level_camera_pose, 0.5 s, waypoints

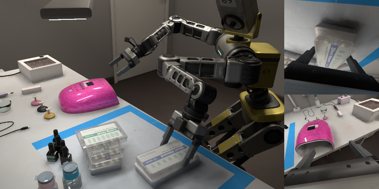R -135 469 1246, -80 53 -28, -38 -9 92, 110. L 101 530 665, -40 88 -25, 53 0 -85, 98. Camera 576, 0 44 90, 100 0 0
R466617562420553472462491592110 L525632416460588475553500415098

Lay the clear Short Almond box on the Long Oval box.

L525632416460588475553500415093
